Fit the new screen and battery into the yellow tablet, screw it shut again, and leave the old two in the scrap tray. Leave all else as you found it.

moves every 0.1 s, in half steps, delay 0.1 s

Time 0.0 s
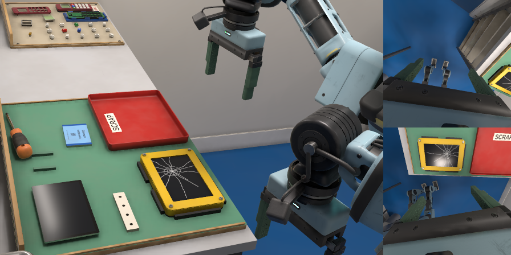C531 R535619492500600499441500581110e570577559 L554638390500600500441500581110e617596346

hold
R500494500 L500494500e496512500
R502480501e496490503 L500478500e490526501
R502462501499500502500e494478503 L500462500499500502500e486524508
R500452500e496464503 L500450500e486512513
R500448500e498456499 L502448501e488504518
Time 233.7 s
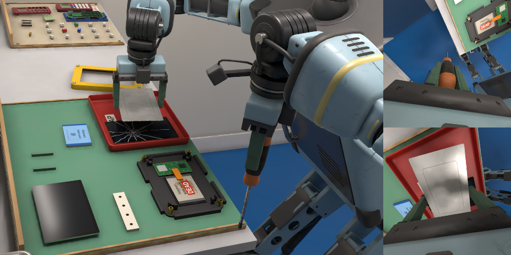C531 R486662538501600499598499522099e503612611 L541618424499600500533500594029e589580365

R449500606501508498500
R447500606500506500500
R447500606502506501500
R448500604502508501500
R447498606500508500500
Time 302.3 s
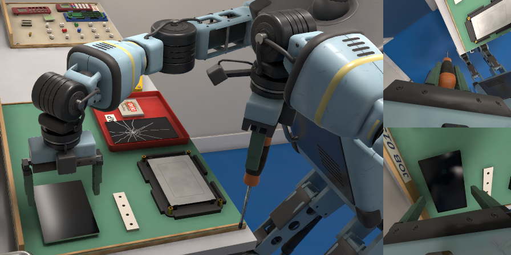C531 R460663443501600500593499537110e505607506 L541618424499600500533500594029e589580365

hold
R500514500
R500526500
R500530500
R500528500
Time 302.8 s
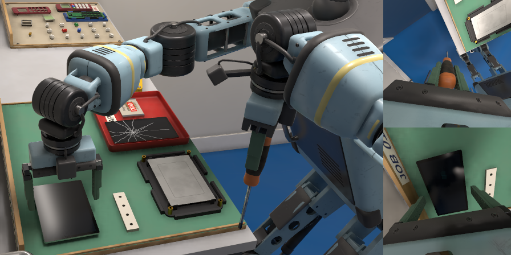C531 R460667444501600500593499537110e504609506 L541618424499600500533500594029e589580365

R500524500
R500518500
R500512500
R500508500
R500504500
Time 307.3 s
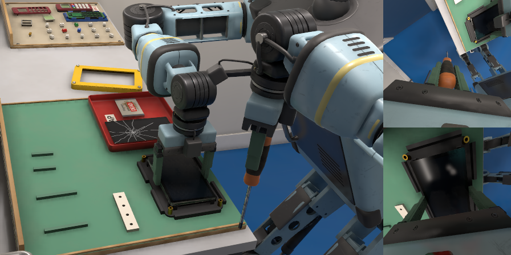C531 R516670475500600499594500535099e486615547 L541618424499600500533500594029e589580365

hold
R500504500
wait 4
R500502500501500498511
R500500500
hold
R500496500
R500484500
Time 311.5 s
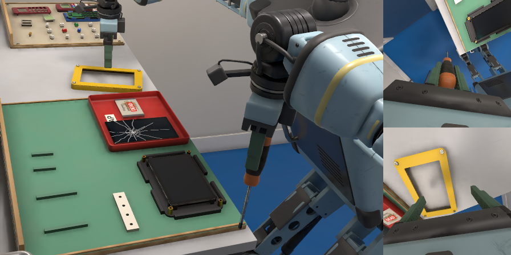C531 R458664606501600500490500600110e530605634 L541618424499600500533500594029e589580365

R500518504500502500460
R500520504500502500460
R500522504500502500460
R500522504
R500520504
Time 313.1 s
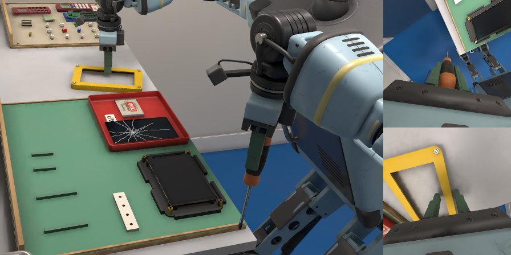C531 R458674607500600499492501600034e530606634 L541618424499600500533500594029e589580365

hold
hold
hold
R500500500500498500466
hold
hold
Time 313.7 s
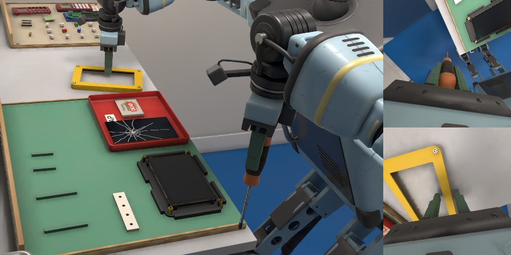C531 R458674608499600499492501600032e531606634 L541618424499600500533500594029e589580365

hold
hold
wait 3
R500488500
R500470500
R501448498501502498500
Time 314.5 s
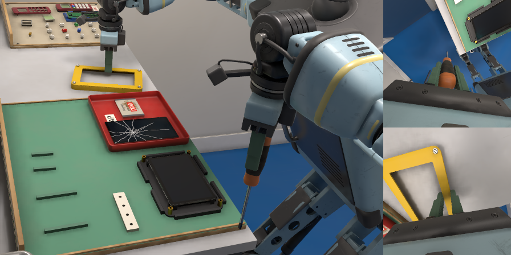C531 R458673608499600499492501600018e531605634 L541618424499600500533500594029e589580365

R508434490502504496500
R522446460502512496500
R542470427501522498500
R553488406502528501500
R556498401500530500500
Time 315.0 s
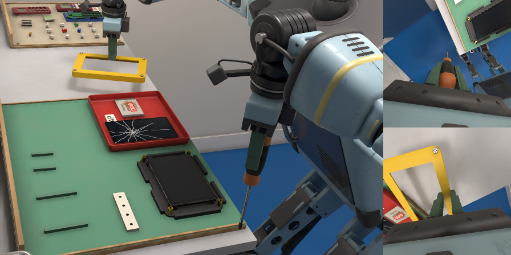C531 R463661599501600500501500600018e532604635 L541618424499600500533500594029e589580365

R556504396500530500500
R556504396500530500500
R556502396500530500500e467498482 Le502500501
R558502397498530499500
R558502393499532502500
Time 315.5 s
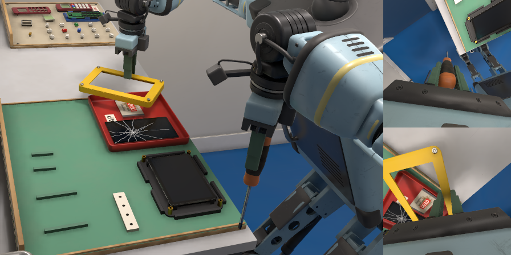C531 R478661572501600501528499596018e526605632 L541618424499600500533500594029e589580365

R560504394500532500500
R556504396498530499500
R557504399498530499500
R558502397499532502500
R556502396499532502500e427506412
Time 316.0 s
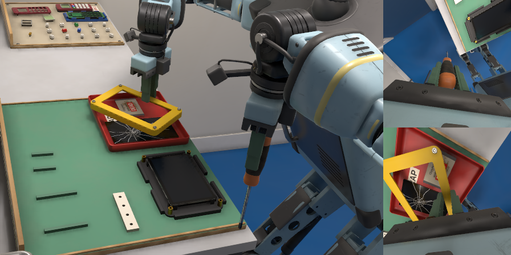C531 R494662543501600500554499584018e509606619 L541618424499600500533500594029e589580365

R556502396499530502500e428504397
R556502396500530500500e434508387
R556504396498532499500e444510381
R556502398497532501500
R556502396499532502500
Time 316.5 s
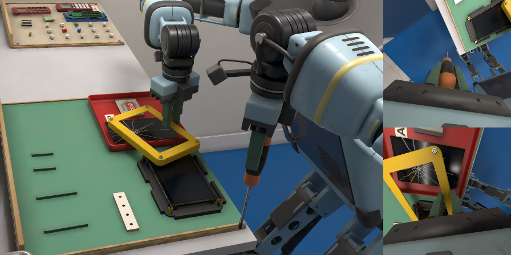C531 R510663515501600500576499565018e491609590 L541618424499600500533500594029e589580365

R556502398500530500500
R554502402498528499500
R552502410497526501500e500504386
R540502431499522502500e505498412
R527500451500514500500
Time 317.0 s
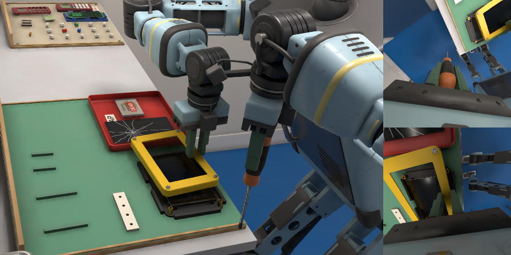C531 R524663488501600500591499542018e485611555 L541618424499600500533500594029e589580365

R513500475498508499500
hold
hold
hold
R503504499501498507500
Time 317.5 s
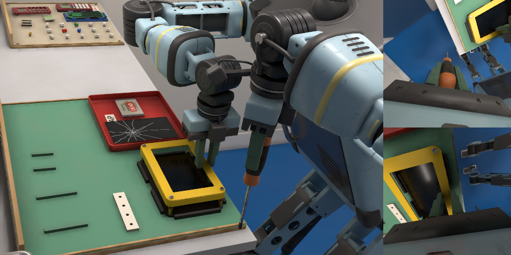C531 R528664481501600500594499535018e486612547 L541618424499600500533500594029e589580365

R506506497502498513500
R505506498501500510500
R502508501
R500508500
R500506500
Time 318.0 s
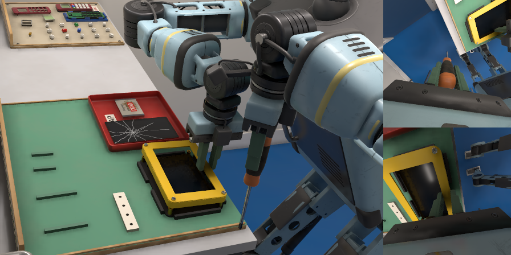C531 R529665481495600501593504536018e487611544 L541618424499600500533500594029e589580365

R499504502
R498502504
R498500504
R498500504
R498500504498500499500
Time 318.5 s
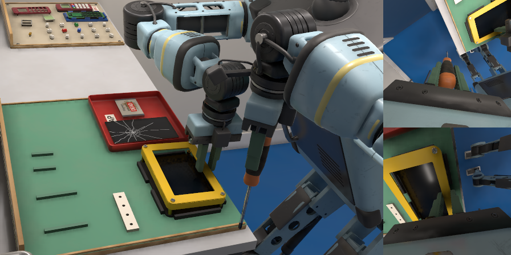C531 R529666481495600501593504536018e487612544 L541618424499600500533500594029e589580365

R501502503496500498500
R499504502496500500500
R499504502496500500500
R498502499
R496500498
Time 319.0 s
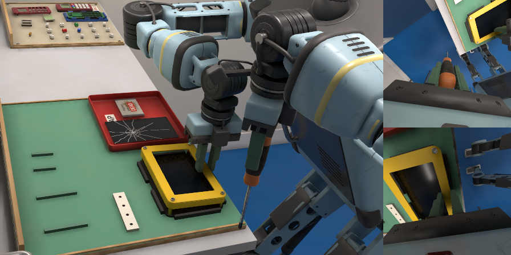C531 R529667482496600497593504536018e486613547 L541618424499600500533500594029e589580365

R495500497500500500500
R495500497
R495500497501500498500
R495500497500500496500
R495500497500500496500
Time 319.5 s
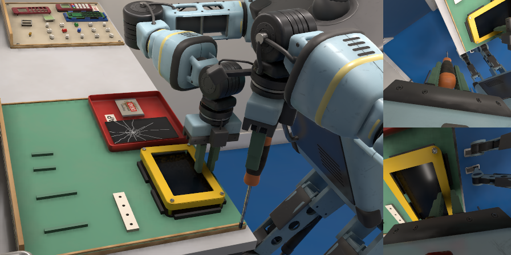C531 R528667481498600498593502536018e486613547 L541618424499600500533500594029e589580365

R495500497502500496500
R496500498501500498500
hold
R498500499
hold
hold
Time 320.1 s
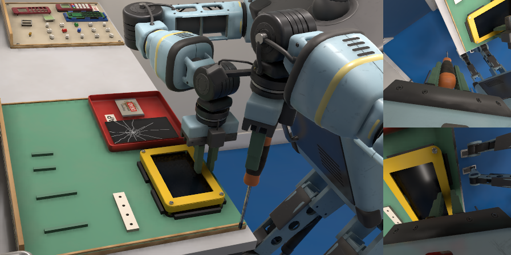C531 R528667481502600499593498536018e486614548 L541618424499600500533500594029e589580365

R498500495
R499502493
R502502496
hold
R502500501
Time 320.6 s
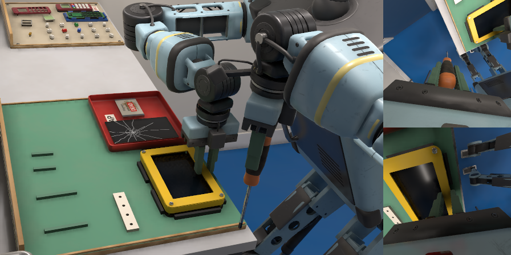C531 R528668481502600500593499536018e486614547 L541618424499600500533500594029e589580365

R501500503
R496500503
R495500502
R495500497
R496500495
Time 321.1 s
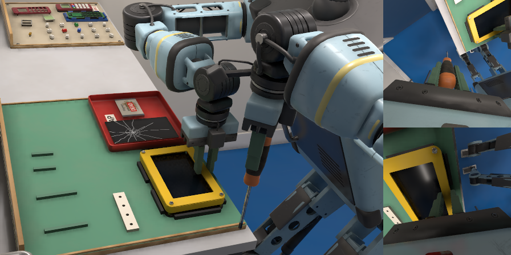C531 R528668481502600499593499536018e486614548 L541618424499600500533500594029e589580365

R497500494
R499500493
R502500496
R503498499
R502498501
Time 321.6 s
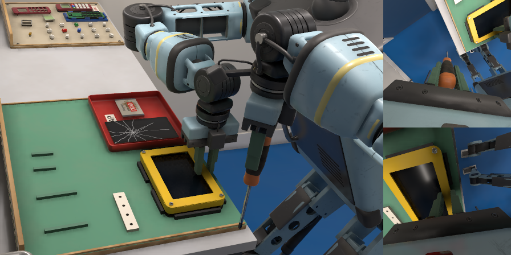C531 R528668481502600500593498536018e486614547 L541618424499600500533500594029e589580365

R499500502
R496500503
R495500502
R496500498
R496500495
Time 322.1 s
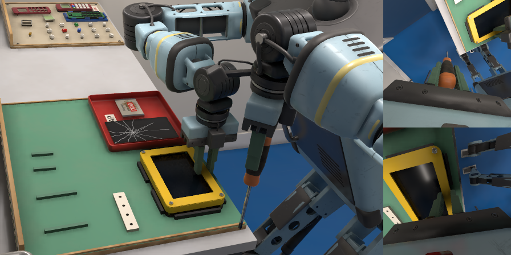C531 R528668481502600499593498536018e486614548 L541618424499600500533500594029e589580365

R497500494
R499500493
R502500496
R503500499
R502500501
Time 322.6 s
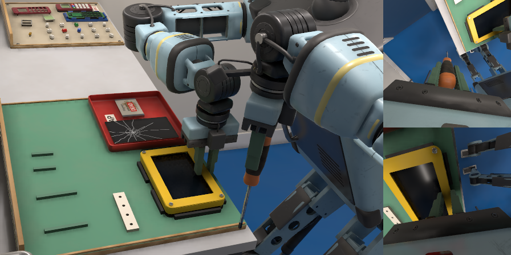C531 R528668481502600500593498536018e486615547 L541618424499600500533500594029e589580365

R500500504
R496500503
R495500502
R495500497
R496500495
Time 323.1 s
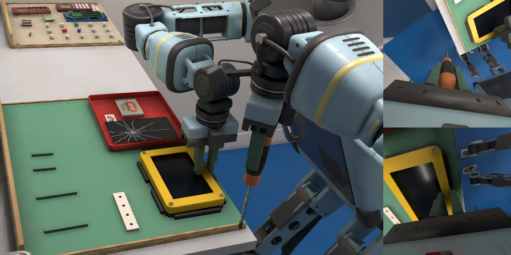C531 R528668481502600499593498536018e486615548 L541618424499600500533500594029e589580365

R497500494
R498500495
R502500496
R503500499
R502498501
